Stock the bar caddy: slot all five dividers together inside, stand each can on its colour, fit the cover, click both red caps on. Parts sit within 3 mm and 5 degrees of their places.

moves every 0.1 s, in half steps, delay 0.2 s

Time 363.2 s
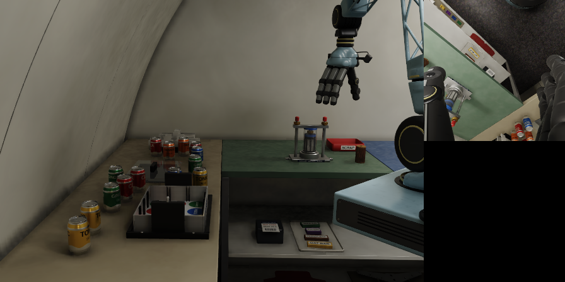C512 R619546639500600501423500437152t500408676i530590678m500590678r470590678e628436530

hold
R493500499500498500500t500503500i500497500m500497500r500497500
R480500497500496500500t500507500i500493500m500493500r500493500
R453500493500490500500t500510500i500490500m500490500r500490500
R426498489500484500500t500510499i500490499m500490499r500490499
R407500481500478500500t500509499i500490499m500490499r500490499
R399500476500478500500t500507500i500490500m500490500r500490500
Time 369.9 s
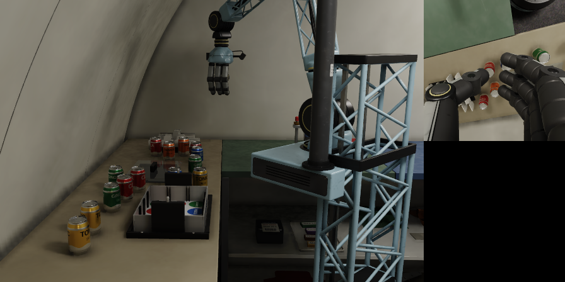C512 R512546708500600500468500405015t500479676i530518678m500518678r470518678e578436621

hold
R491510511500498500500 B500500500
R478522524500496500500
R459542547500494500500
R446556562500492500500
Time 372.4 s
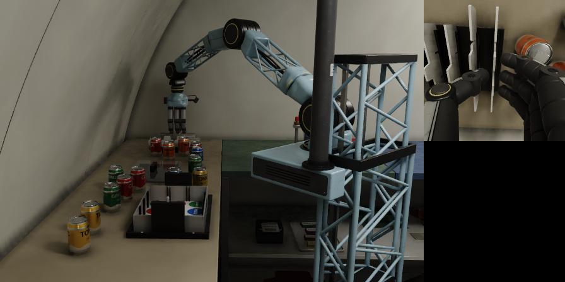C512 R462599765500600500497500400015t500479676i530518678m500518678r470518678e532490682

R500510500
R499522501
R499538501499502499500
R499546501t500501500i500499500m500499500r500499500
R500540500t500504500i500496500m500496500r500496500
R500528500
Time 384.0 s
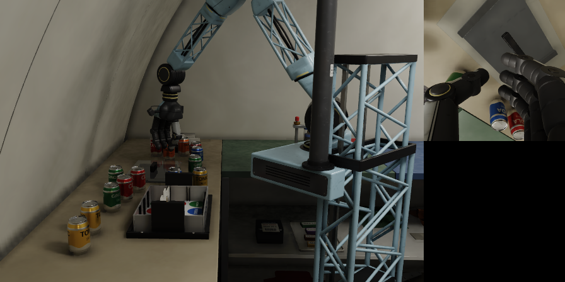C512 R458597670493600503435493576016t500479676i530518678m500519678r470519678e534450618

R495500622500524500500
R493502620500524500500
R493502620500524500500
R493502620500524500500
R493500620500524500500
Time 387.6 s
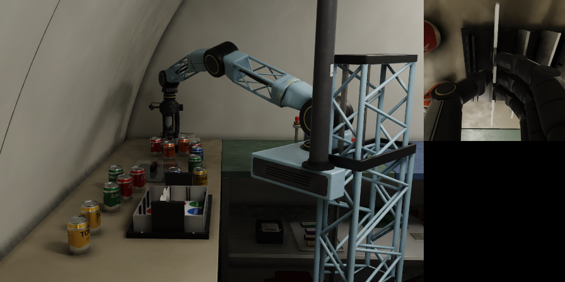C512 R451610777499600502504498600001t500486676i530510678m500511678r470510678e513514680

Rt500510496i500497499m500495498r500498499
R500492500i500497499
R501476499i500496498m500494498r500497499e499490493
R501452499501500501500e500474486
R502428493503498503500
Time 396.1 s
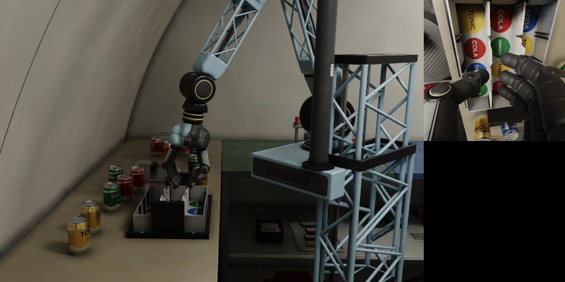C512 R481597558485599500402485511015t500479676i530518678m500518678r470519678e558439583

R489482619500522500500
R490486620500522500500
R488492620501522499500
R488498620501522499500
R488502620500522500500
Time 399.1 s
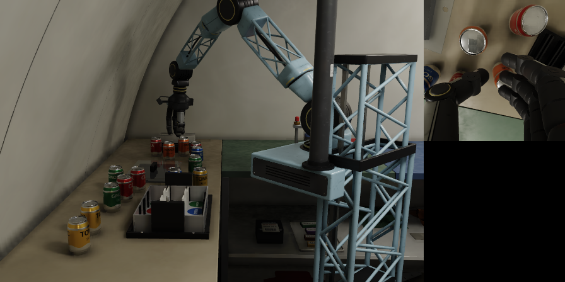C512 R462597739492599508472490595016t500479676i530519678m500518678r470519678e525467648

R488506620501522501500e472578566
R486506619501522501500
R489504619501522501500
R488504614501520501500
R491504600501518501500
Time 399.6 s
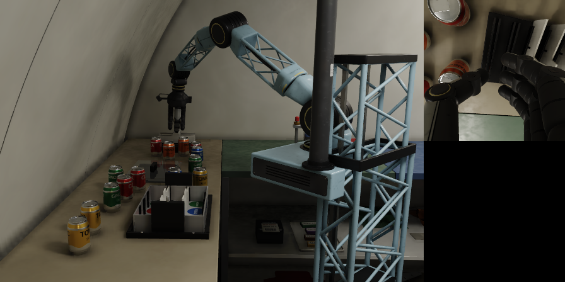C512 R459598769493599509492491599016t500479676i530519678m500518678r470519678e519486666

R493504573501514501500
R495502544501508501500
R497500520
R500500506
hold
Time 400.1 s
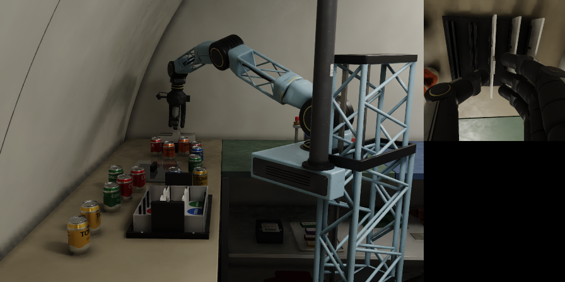C512 R457598788494599509503491600016t500479676i530519678m500518678r470519678e518507682

hold
R497510500500500500500
R497522500499502499500
R496538498
R497544500497500500500t500501500i500499500m500498500r500498500
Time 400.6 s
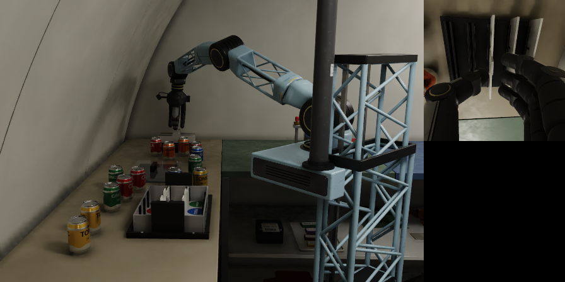C512 R457600788493599510503491599016t500479676i530519678m500518678r470519678e518508682

R499540499t500504500i500496500m500495500r500495500
R501528501m500495500
R500512500t500504500i500496500m500495500r500495500
Rt500504500i500496500m500495500r500495500
R500500500t500504500i500496500m500495500r500495500
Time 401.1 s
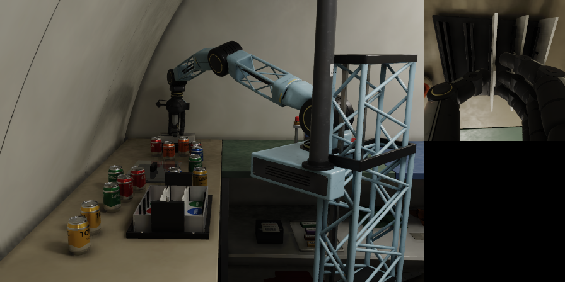C512 R457608788494599508504492600008t500482676i530515678m500514678r470515678e517513684

Rt500504500i500496500m500495500r500495500
Rt500499500i500496500m500499500r500496500
Rt500499500i500496500
Rt500502499i500501500m500497499
Rt500507498i500500499m500495498r500498499
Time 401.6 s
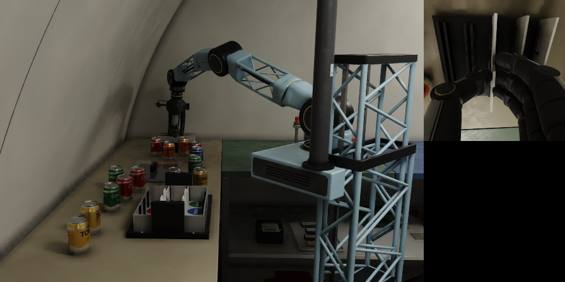C512 R457609788494599508504492600002t500485676i530510678m500510679r470508678e517513684

Rt500510496i500498498m500493497r500497498
R500490500t500510496r500497498
R500476500t500508497m500492497
R500454497503500500500
R502430493504498502500i500499500r500499500
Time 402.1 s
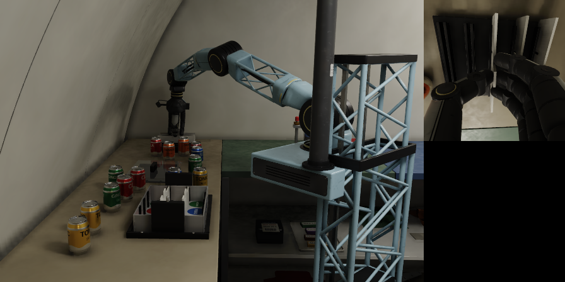C512 R457608788494599508504492600000t500488675i530508676m500510679r470505676e517513684

R502422473501490501500
R507430444500480500500
R507448415499470499500
R505454395499462499500
R505464390497460497500
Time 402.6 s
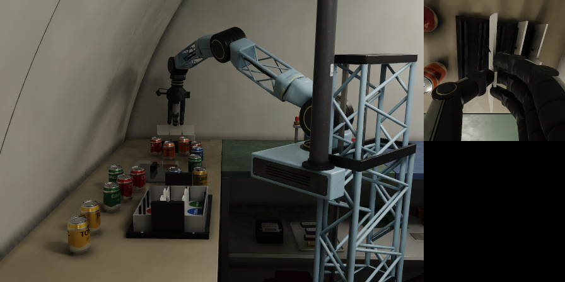C512 R457592781492599509495490599000t500488675i530507676m500511679r470504676e519500678

R508480390497460497500e517416428
R508490390499460499500
R508494390499460499500
R509494391499460499500
R507496391499460499500
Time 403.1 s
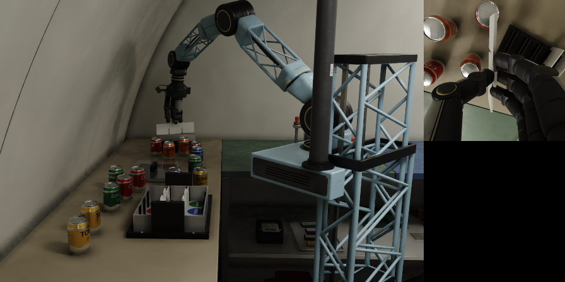C512 R459586753490599506461490592000t500488675i530506676m500511679r470504676e524476660

R507496391500460500500m500490496
R507494391500460500500
R508494393500460500500
R507496391499460499500
R507496391497460500500
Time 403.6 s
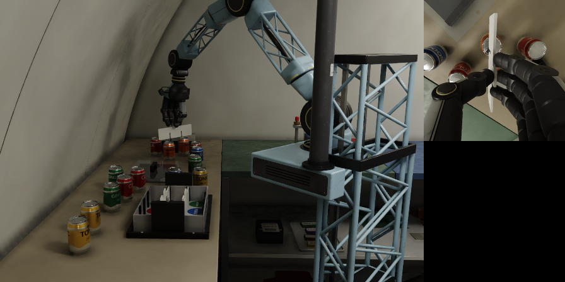C512 R460585726488599504432489573000t500488675i530506676m500510679r470504676e532461646

R507496391497460500500
R508494393500460500500
R507496391500460500500
R507496391499460501500
R507496391497460500500
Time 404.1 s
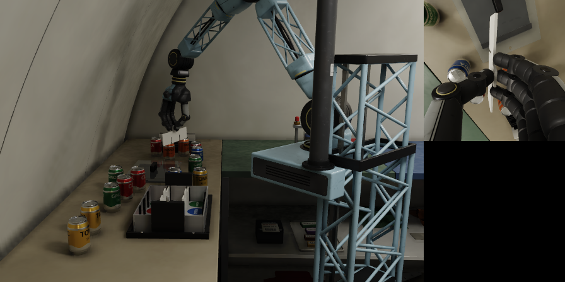C512 R462584698488599500411489544000t500488675i530506676m500510679r470504676e542451635

R507494391499460499500
R507494391499460499500
R507496391499460501500
R508496393499460501500
R507496391499460501500
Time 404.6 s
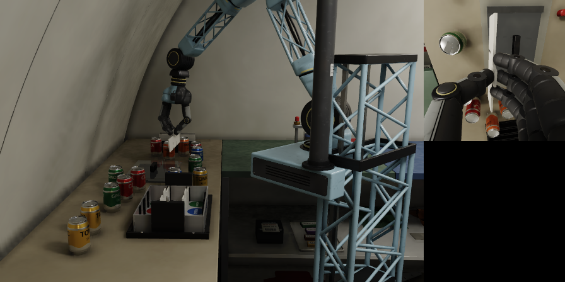C512 R464583671488599496401489511000t500488675i530506676m500510679r470504676e550444626

R505496393499460499500
R505496393497460500500
R507496391497460500500
R507494391499460501500
R507496394499460501500
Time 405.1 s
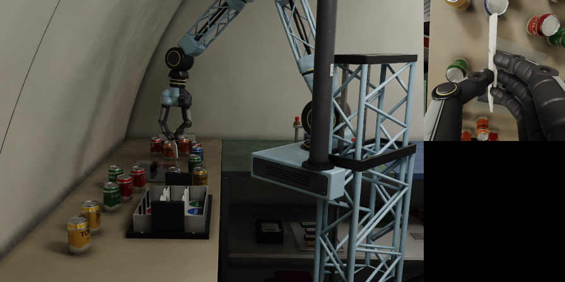C512 R465582643490599492404488476000t500488675i530506676m500510679r470504676e556440618

R505496393497460500500
R505496393499460499500
R507496391499460499500
R507496391499460501500
R507498391499460501500e502498473
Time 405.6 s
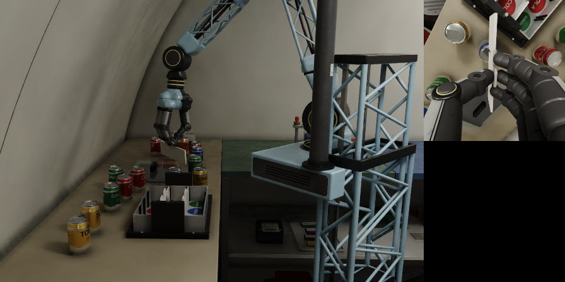C512 R467581616493599488418488444000t500488675i530506676m500510679r470504676e560438611

R505502393497460500500e495500474
R507510391497460500500
R505516393497460500500
R507520394497460500500
R505522390497460500500t500506498m500489495
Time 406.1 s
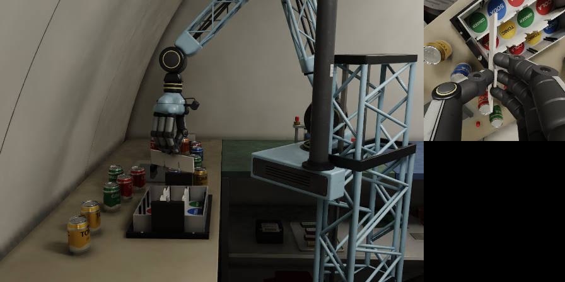C512 R469582588497599486442487420000t500488675i530506676m500510679r470504676e560438605

R507522391499460501500
R505520393499460501500
R505520393497460500500
R505522395497462500500
R505520410497468500500
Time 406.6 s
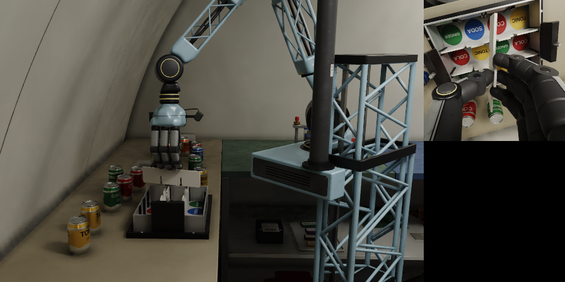C512 R470587560502599485473486405000t500488675i530506676m500510679r470504676e551440601

R504514435499476501500
R502510465500486500500
R500504486
R500500497
hold
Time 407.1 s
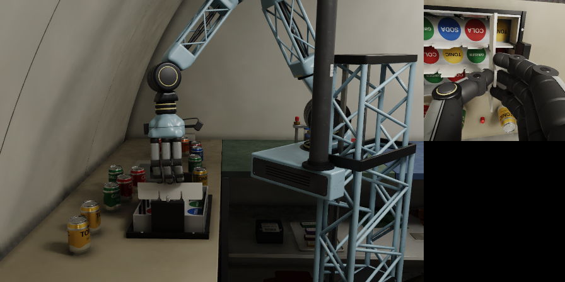C512 R472591543506599486495486401000t500488675i530506676m500510679r470504676e542444597

hold
R501508504496500501500
R503516506494500503500
R504524507496500501500
R503526503
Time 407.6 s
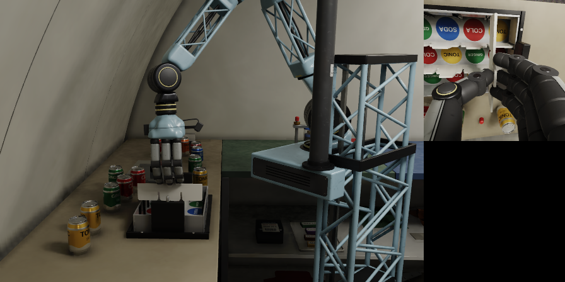C512 R472592543505599484495484401000t500488675i530506676m500510679r470504676e541444597

R500528500
R500528500
R501538499
R499548499
R497556500
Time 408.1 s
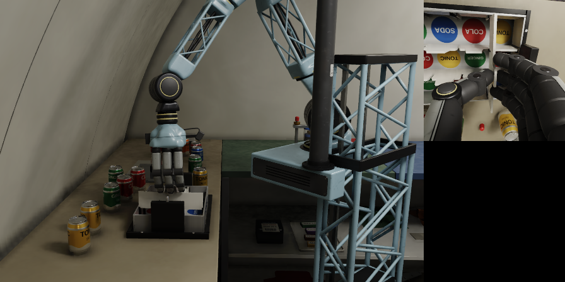C512 R472599544505598483495483402000t500488675i530506676m500510678r470504676e537447598

R499554501
R501540501
R500526500t500504498m500491497
R500510500t500501499m500497499
R500504500t500499500m500501500
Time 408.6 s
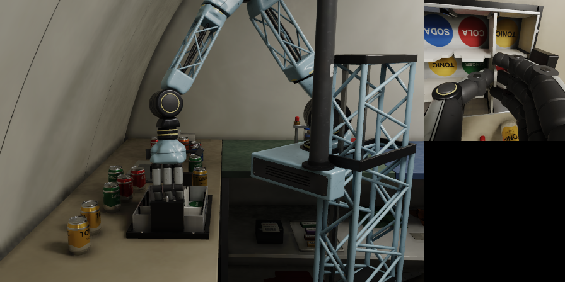C512 R472610544505598483495483402000t500488675i530506676m500510678r470503676e529451598

R500502500i500501500r500501500
R500500500t500499500i500502500m500501500r500502500
Rt500499500m500501500r500503500
Rt500497500i500504500m500503500r500505501
Rt500494501i500506501m500506500r500511502
Rt500495500i500507501m500505499r500515502
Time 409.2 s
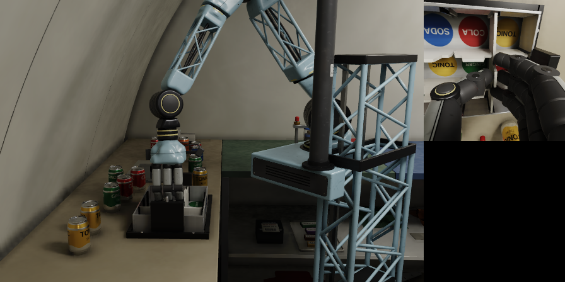C512 R472610544504598483495483402003t500486675i530508676m500512679r470504675e529452598

Rt500497500i500505501r500516503
R501492499i500504501r500515503
R500476500r500510503
R501456510500502500500t500498500i500503501m500501500r500503501
R501442527500508500500r500497500
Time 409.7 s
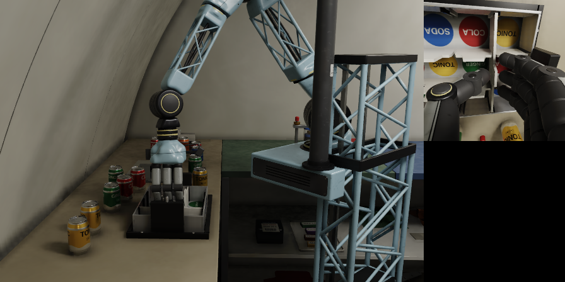C512 R472610544504598483495483402013t500481676i530515677m500517678r470520678e529451598

R497444555499520499500r500495499
R495460588499530499500e555472522
R495474610499538499500e550476527
R496478617499542499500
R496476617500542497500r500499500
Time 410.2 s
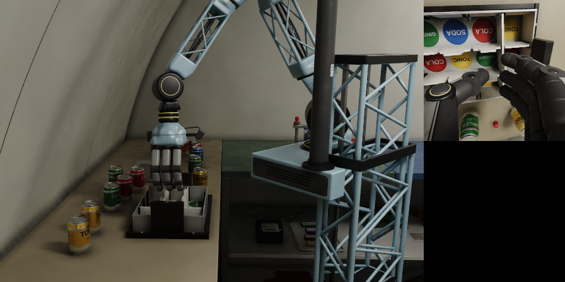C512 R471598554502598482483483403016t500479676i530518678m500518678r470520678e540445602

R493476617500542497500
R495480616500540497500
R496488617500540500500
R496494617500540500500
R495500616500542500500
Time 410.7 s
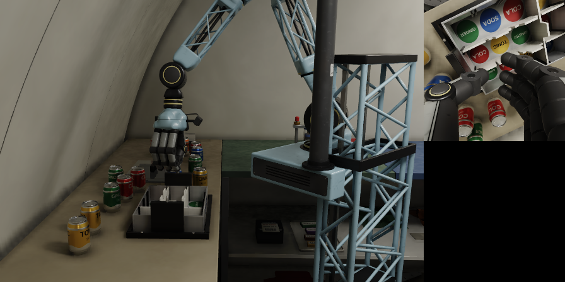C512 R470592583497598481450482416016t500479676i530518678m500518678r470519678e551441609

R493502614500542500500
R495504616500540500500
R495504616500540500500
R495504616500540500500
R495504616501542499500
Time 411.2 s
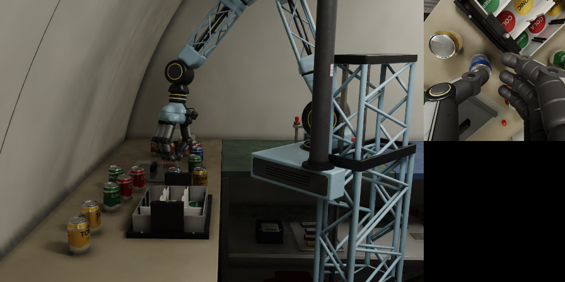C512 R468592613491598482423481439016t500479676i530518678m500518678r470519678e554440615

R495504616500542500500
R495504616500540500500
R493504617500540500500
R495504616500540500500e481514526
R493504614500542500500
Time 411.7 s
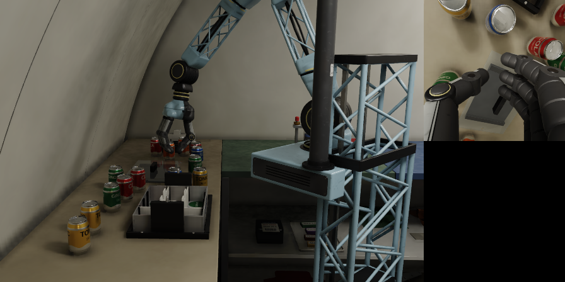C512 R466593642485598485406481470016t500479676i530518678m500518678r470519678e553442624

R493502614500542500500
R495504616500542500500
R493504617501540501500
R495504616501540501500
R493504614501542501500
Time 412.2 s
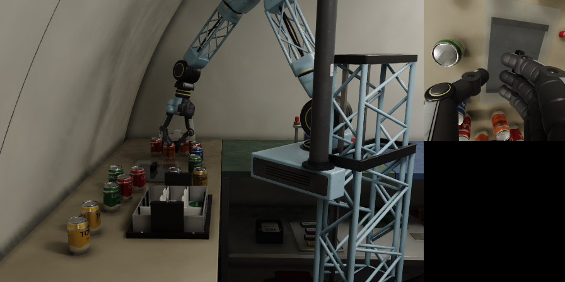C512 R465594672481598490402482505016t500479676i530518678m500518678r470519678e548447632

R493504614500542503500
R492504616500542503500
R493502617501540501500
R495504616501540501500
R493504614501540501500
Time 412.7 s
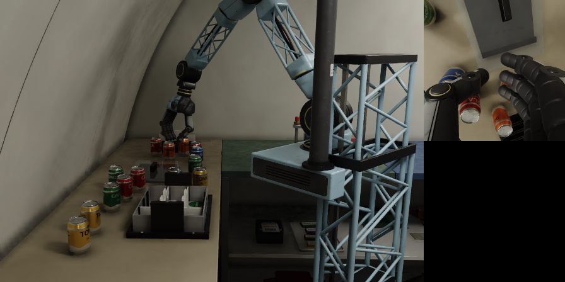C512 R463595701478597496410481540016t500479676i530518678m500518678r470519678e543453642

R495504616501542501500
R492504616501542501500
R492504616501542501500e462546536
R493504617500540503500e461550537
R492504616501540501500e462554539
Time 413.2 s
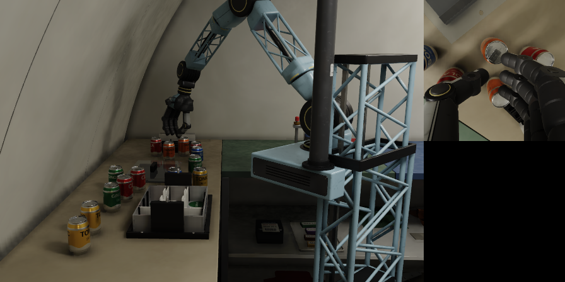C512 R461596731477597504430481569016t500479676i530518678m500518678r470519678e535462652

R493504614501542501500e465556542
R493504614503542503500e467562543
R492504616503542503500
R492504616503540503500
R492504616501540501500
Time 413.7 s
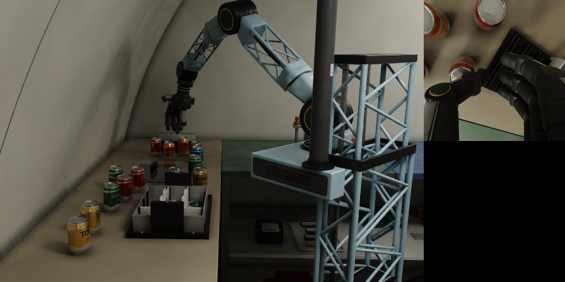C512 R460597760479597511459481589016t500479676i530518678m500518678r470519678e525477662

R493504617503540500500
R493506614504540502500
R492506596503534503500
R496502571503526503500
R498500541501514501500
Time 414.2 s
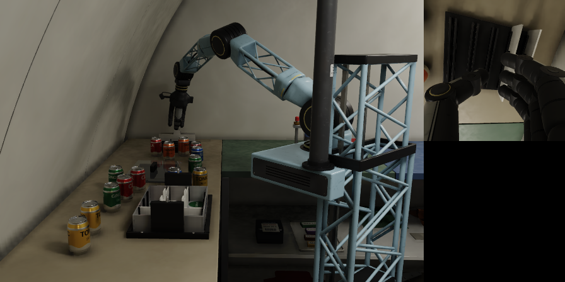C512 R458598789484597518492480598016t500479676i530518678m500518678r470519678e519499677

R500500517503506500500
hold
R499498499
hold
hold
